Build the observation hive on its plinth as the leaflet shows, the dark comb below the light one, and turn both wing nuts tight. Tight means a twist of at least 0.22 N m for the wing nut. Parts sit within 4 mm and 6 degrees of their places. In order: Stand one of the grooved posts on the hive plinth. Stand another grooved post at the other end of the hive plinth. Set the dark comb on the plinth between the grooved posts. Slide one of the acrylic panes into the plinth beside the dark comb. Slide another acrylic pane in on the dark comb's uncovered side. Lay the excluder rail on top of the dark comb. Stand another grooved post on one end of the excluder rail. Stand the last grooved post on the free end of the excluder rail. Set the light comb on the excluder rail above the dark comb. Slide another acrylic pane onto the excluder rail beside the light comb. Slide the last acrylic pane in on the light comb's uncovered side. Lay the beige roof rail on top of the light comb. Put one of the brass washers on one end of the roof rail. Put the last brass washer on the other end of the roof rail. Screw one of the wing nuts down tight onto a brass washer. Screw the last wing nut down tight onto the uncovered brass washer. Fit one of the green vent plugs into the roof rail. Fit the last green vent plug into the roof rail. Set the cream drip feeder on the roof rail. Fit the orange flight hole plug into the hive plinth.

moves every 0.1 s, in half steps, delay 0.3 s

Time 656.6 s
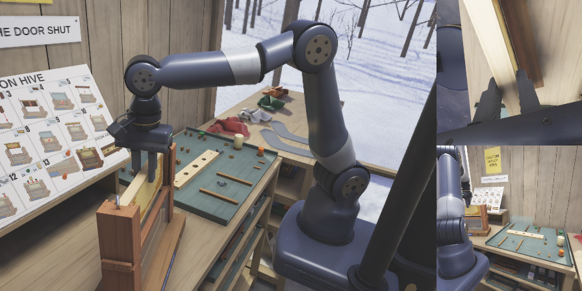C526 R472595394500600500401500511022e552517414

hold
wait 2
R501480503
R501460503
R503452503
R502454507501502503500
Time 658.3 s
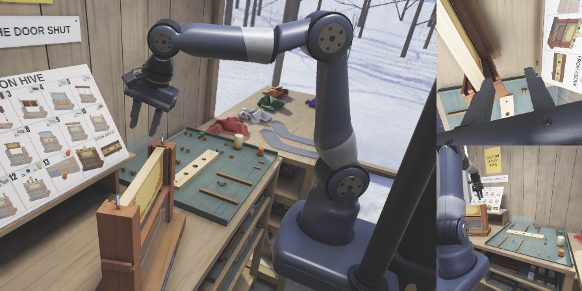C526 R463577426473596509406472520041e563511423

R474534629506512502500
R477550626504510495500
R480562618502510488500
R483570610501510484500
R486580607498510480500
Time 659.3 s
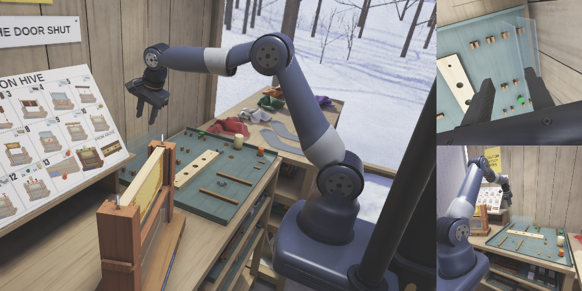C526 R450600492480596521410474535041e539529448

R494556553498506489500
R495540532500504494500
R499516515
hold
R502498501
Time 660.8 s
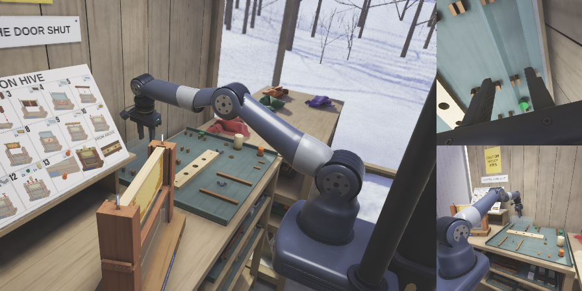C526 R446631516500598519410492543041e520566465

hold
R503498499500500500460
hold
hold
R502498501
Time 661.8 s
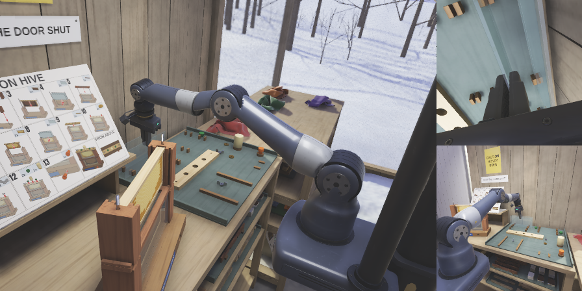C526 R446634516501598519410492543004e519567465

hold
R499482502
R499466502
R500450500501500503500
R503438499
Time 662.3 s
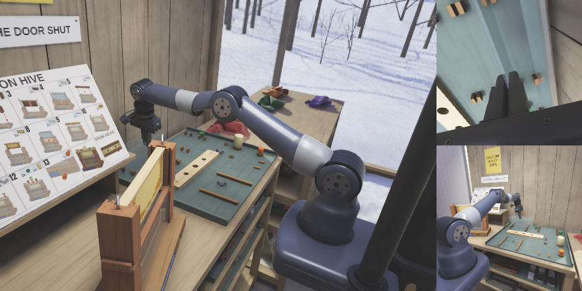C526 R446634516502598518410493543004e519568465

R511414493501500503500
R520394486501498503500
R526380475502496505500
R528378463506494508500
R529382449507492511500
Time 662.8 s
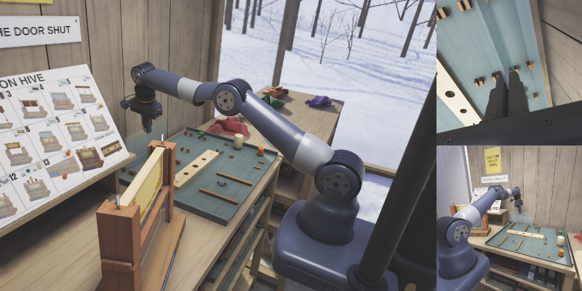C526 R447617516500598519410492543004e521562464

R531386437508492513500
R532392426509490516500
R533400418509490516500
R534412410508490513500
R534420402505490510500
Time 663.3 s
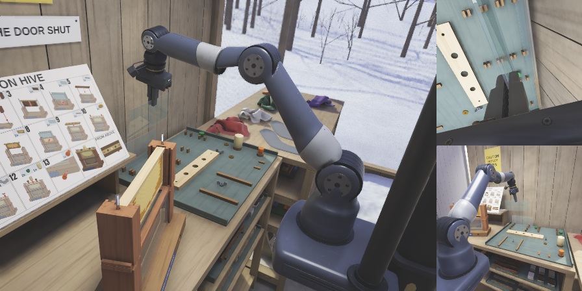C526 R454585502489596525409480536004e535535453

R537430394501490504500
R537438388498492499500
R537446382498492495500
R537454382497492490500
R537460377494494487500
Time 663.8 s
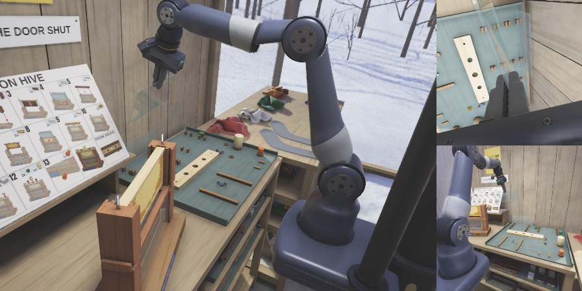C526 R463563476477593528408470526004e556515436

R537466377493494485500
R535468375493494485500
R535472375493494483500
R534476372493494483500
R530484371495494483500
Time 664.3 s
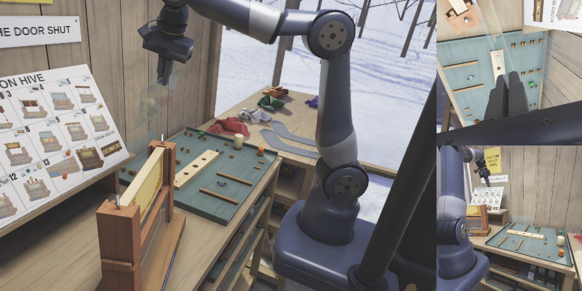C526 R473552442485596523404480520004e565511426

R523498373495492483500
R514516380495492483500
R499540406496494488500
R487558434496496492500
R485556465497496497500
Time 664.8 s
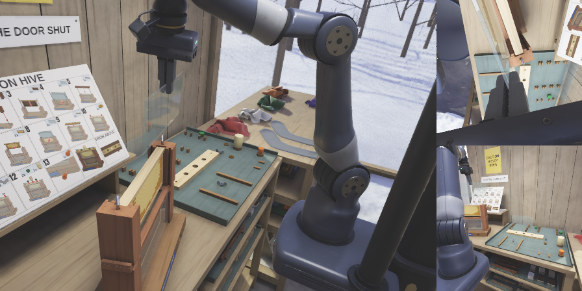C526 R480548407498598519401495515004e562512416

R488544485
R495522496
R500508500
hold
hold
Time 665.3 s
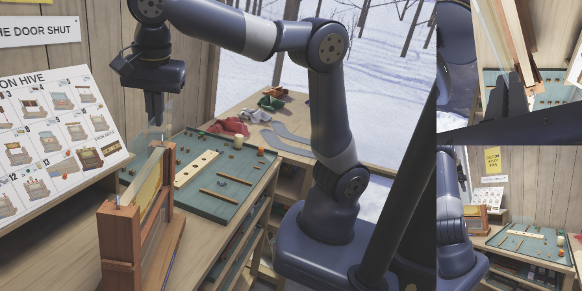C526 R478561394502598517401500511004e556515411

R501500503503500499500
R501504503507500498500
R502508501
R504510501
R504508501500500500500
R502506501
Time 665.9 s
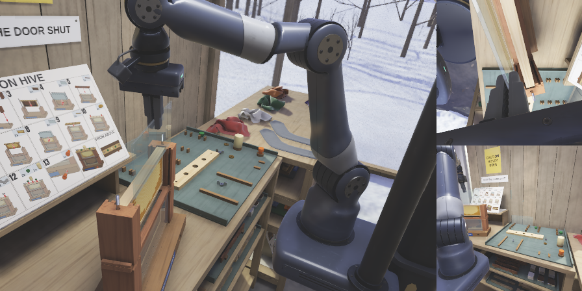C526 R477562394503598520401501511004e555516410

R501502496
R502500494
R503502497
R501506503496500501500
R502504505
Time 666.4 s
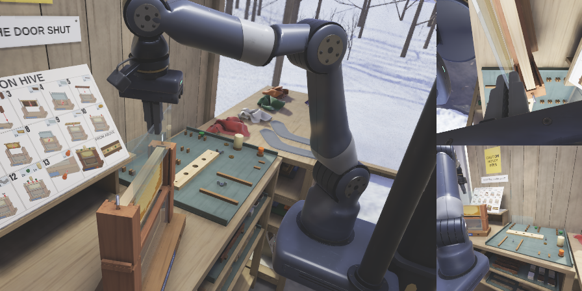C526 R477565393503598520401501511004e555516410

R504502508496500501500
hold
hold
R502500501
hold
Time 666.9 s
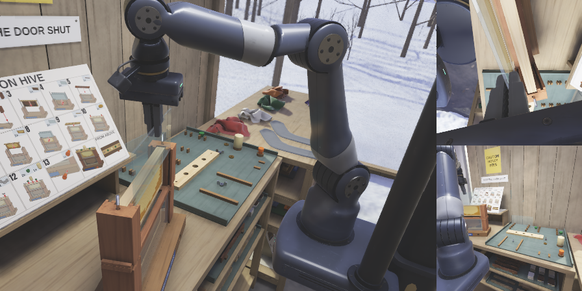C526 R477566394503598518401501511004e556516410

R503500503
R503516503
R504536501
R502560501
R502574501
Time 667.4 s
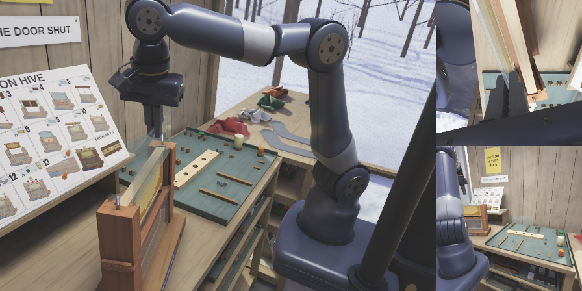C526 R477567394503598518401501511004e556515411

R504574501
R504566501
R504552501
R504538501
R504524501
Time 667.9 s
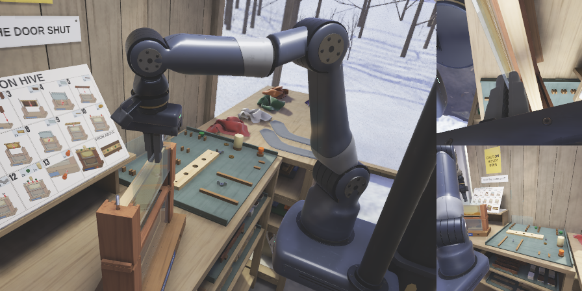C526 R478583394503598518401501511004e556516411

R501514503
hold
R504500501
R504498501
hold
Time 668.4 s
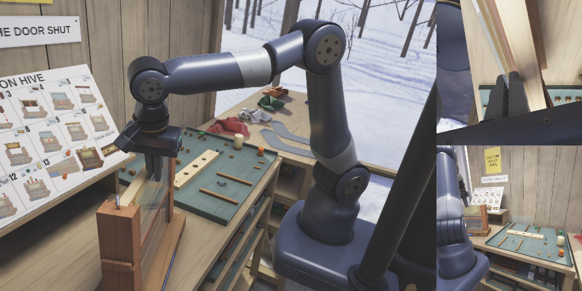C526 R478594394503598518401501511004e554516410

hold
R504498501
R506498500500500500510
R508498501500500500509
hold
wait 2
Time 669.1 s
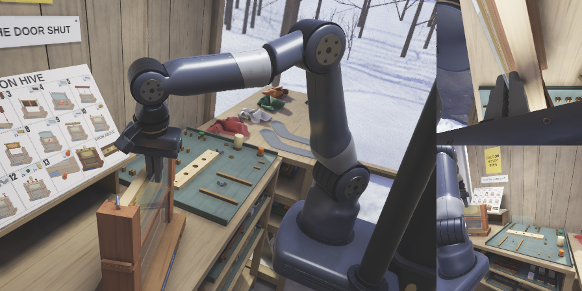C526 R478594394503598517401501511006e555516410

hold
R501480503
R501460503
R501454503
R502458507499502502500
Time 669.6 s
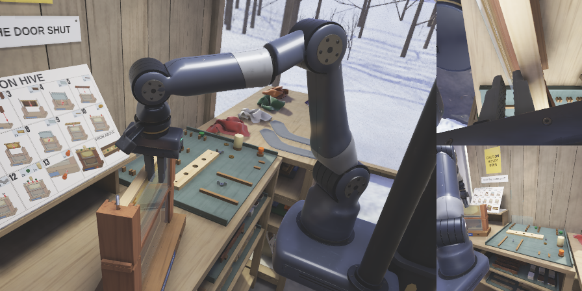C526 R479594394503598518401501511013e555516410

R505466527
R507472553499504504528
R508474586497508508500
R510472610497508509500
R512472623497508509500
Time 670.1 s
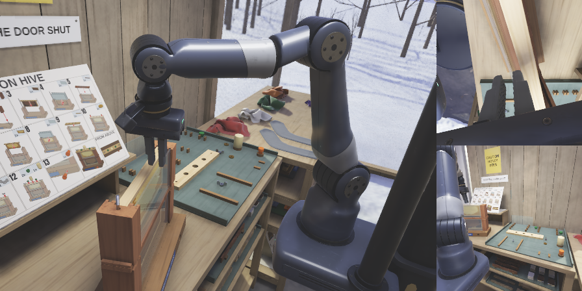C526 R479583396502598517401500512013e558514412

R510476629497510509500
R501484630497510509500
R493494629499510510500
R482506629499510510500
R470518627499508510500
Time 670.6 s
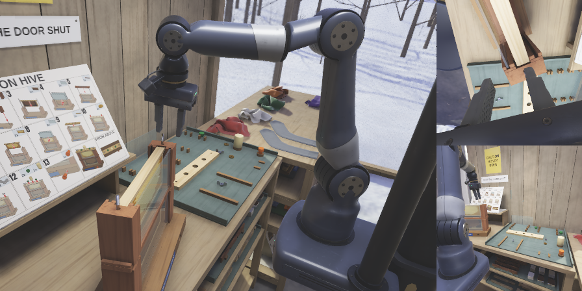C526 R481577425495599514402493520041e568510422

R459528623499508510500
R453536617499508508500
R448544613499506508500
R442550607499506508500
R438554603502506507500
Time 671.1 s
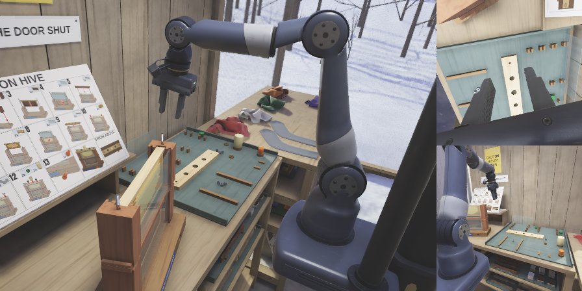C526 R474579460488599511405485529041e563512432

R437558603502506507500
R435560600499506508500
R436560598499506508500
R437566597500506506500
R439570591499506508500
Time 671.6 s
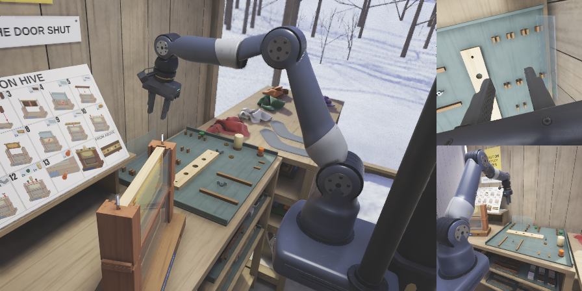C526 R459593489482598511408479534041e545524447

R443576580501506509500
R452578566502506507500
R465566539501504504500
R481548519501502504500
R492522506
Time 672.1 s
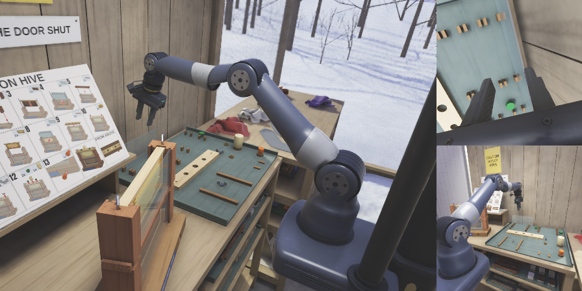C526 R442612515477597511412474540041e528550464

hold
hold
hold
hold
hold
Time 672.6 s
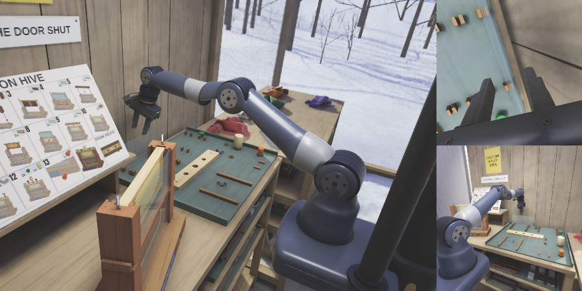C526 R437622521475596512414472542041e524562469

R501498498
R501498496
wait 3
R499512502
R497526503
R495540502
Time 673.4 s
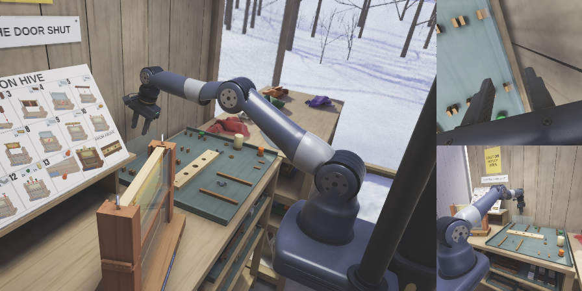C526 R437622520474596512414472541041e524562469

R492544504
R495534502
R497520501
R500508500
hold
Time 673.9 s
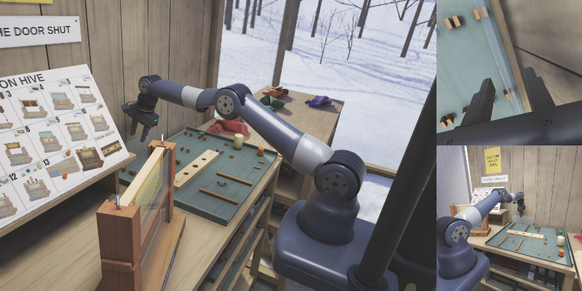C526 R435632521475596512413472542041e522567470

hold
R503498499500500500460
hold
hold
hold
hold
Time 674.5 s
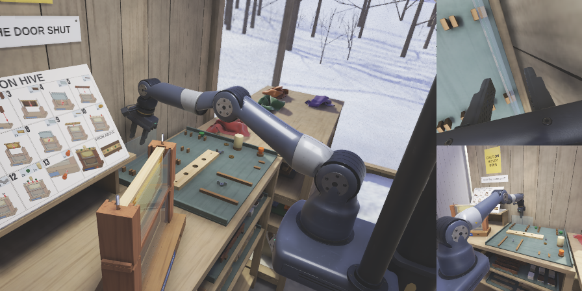C526 R434634522475596512414472541041e521569470

hold
hold
hold
hold
hold
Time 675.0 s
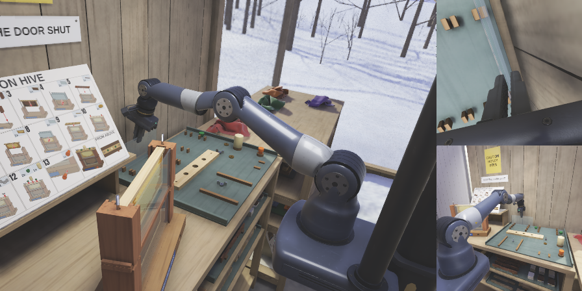C526 R435634521475596512413472542007e521569470

R499482502
R499468502
R502454501
R509448499
R528432493501498503500
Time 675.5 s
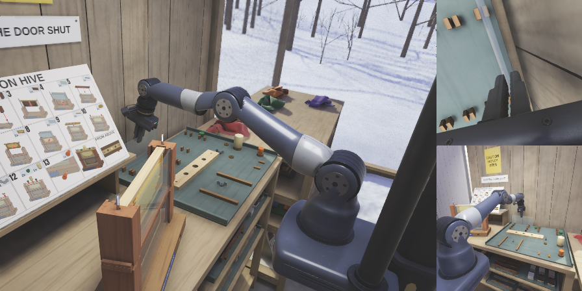C526 R435633521476596512413473542006e521570470

R551420482
R563408471499498497500
R568402462499496496500
R563404452499494496500
R559406440498494495500
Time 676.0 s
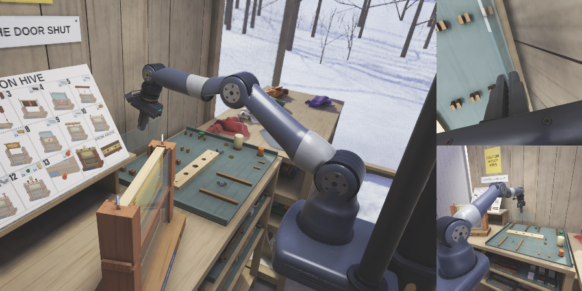C526 R441618519475596512413472541004e527554467

R552410425496494494500
R543418413498492495500
R533428399498492495500
R525434392496492492500
R518440388496492492500
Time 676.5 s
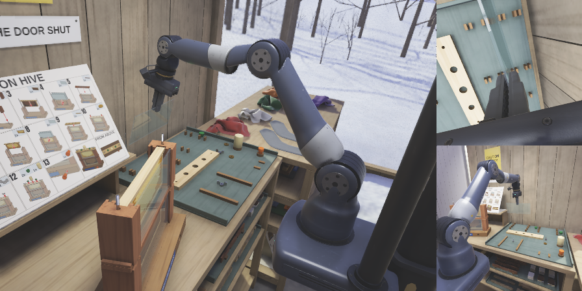C526 R457592505478597509410477537004e542530456

R514446388498492495500
R510452385498492493500
R505454381498492493500
R502456380498494493500
R500458379498494493500
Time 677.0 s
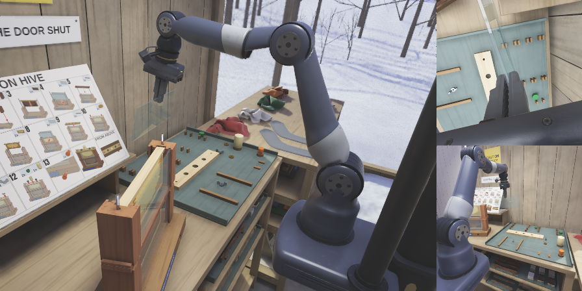C526 R463575476483598506406482531004e552518441

R498462379498494493500
R500466379498492493500
R500472379498492493500
R503476376496492492500
R507482377496490492500
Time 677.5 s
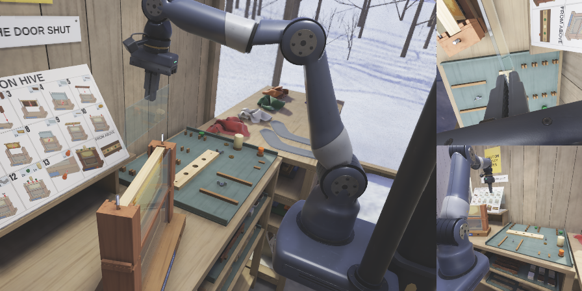C526 R463564443490599504404489525004e553516430

R508488380496490492500
R510496391496490492500
R510502410496490492500
R510508440498494495500
R506512470499496497500
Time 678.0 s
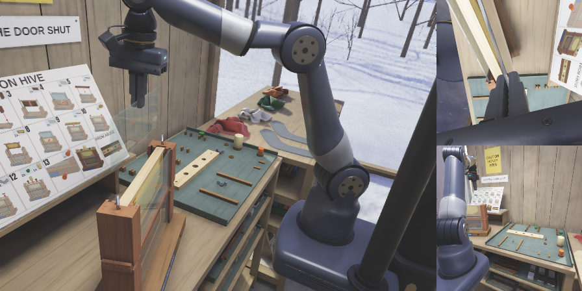C526 R464558409497600502401496517004e548519418

R506506489498498499500
hold
hold
R501498503
hold
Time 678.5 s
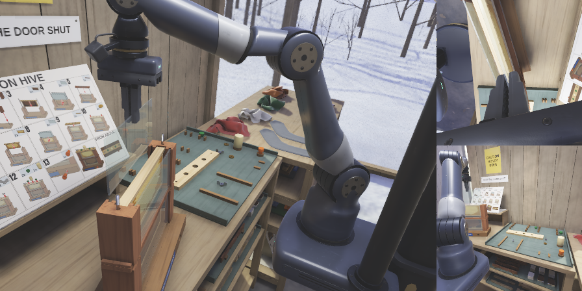C526 R466561394501600500401501511004e546521413

hold
R503498503
hold
R503498503
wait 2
R503502503502500501500
R503508503504500499500
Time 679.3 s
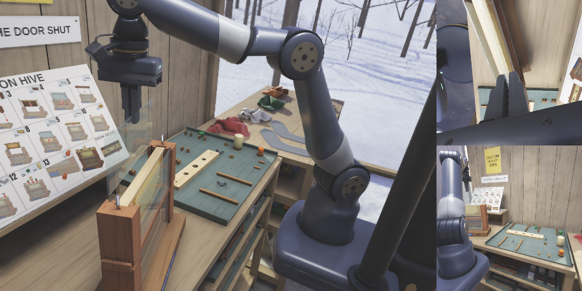C526 R465561395501600500401501511004e546521413

R504510501504500499500
R502512501
R504508501
R502506501
R501502496
R502502494
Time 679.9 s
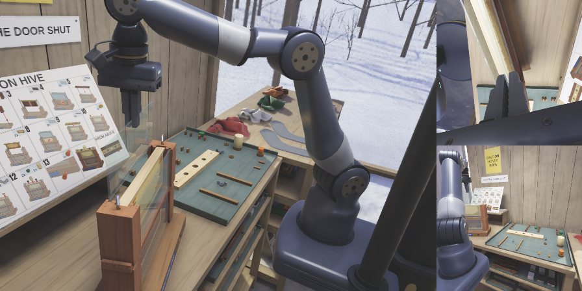C526 R465564395501600503401501511004e546521412

R503502497
R503504503497500501500
R504504506496500501500
R504502508496500501500
R502500505
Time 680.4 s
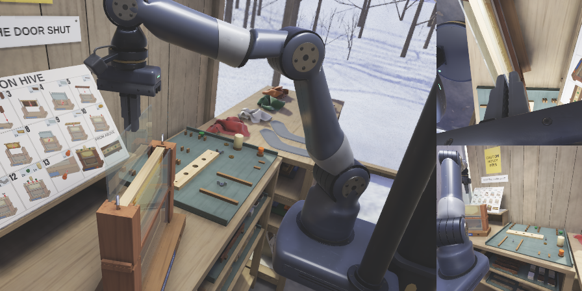C526 R465565394501600503401501511004e546521412

hold
hold
R503516503
R503538503
R501560503
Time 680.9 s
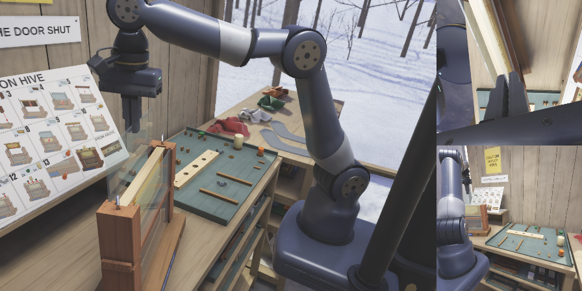C526 R465566395501600500401501511004e547520413

R500576500
R502576501
R501564503
R501550503
R501538503
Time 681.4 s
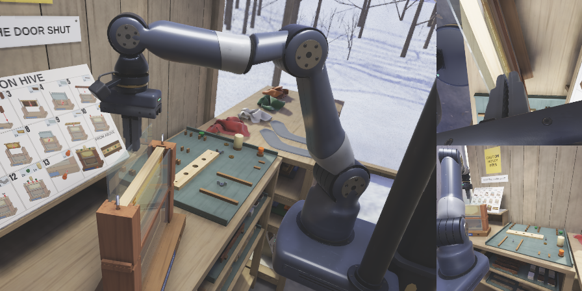C526 R465579395501600500401501511004e548520413

R502524501
R502514501
R503506503
hold
R501506503
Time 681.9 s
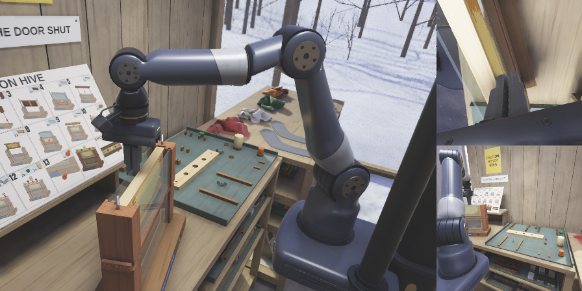C526 R465593395501600500401501511004e547520413

hold
hold
R499506502
R497506503500500500510
R497506503500500500509
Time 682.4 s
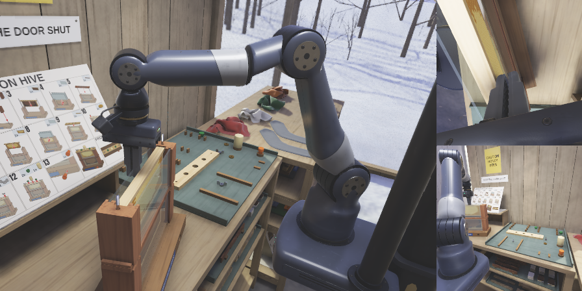C526 R465593395501600500401501511004e547520413

hold
hold
hold
hold
R504478501
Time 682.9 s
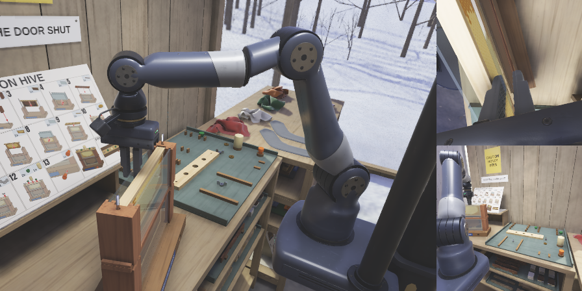C526 R464594395501600500401501511013e546521413

R504458501
R503442503
R504436508500502500500
R509444529500504500500
R514460556500506500540
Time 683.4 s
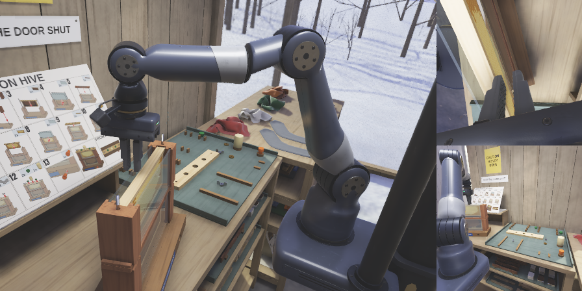C526 R465588395501600500401501511013e547520413

R521478590500508500540
R530494614500508500540
R533506624500508500540
R532514626500510500540
R530520625500510500535
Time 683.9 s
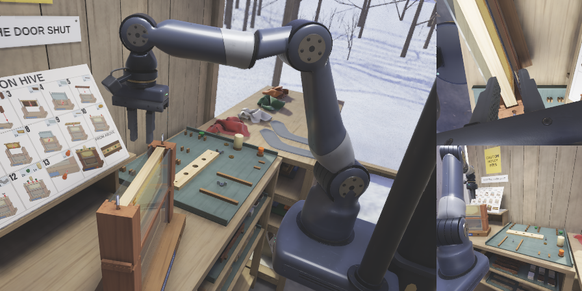C526 R468577410501600500401501516031e551517418

R532526626500508500500
R531530623502508501500
R531536623502508501500
R531540619501508498500
R531546619501508498500
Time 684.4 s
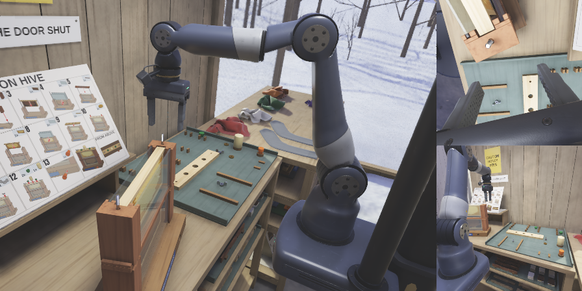C526 R476583445501600499403501525076e559513429

R531550619502508501500
R530554614502508501500
R529558612502508501500
R527564611502508501500
R526572607502508501500
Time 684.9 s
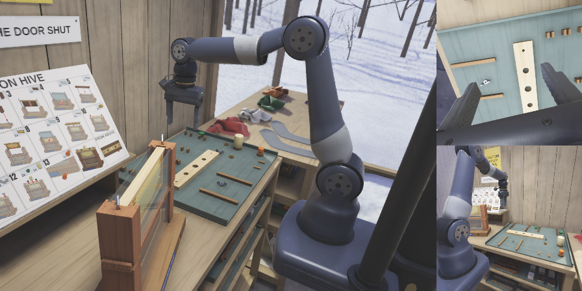C526 R485595477501600499405501532080e558515441

R525580598502508501500
R522590588500506500500
R518600576500506500500
R513604555502506501500
R509602535502506501500
